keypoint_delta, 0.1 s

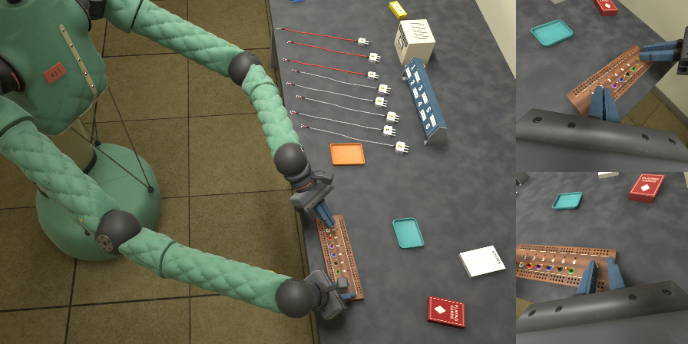R 236 1243 475, 69 64 33, 43 0 -90, 20. L 201 1214 660, 53 67 -52, -70 0 -71, 2. Camera 2075, 0 83 56, 100 -1 0

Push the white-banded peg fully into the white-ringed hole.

R501506500499502500498502500 L500504499503500504497500498
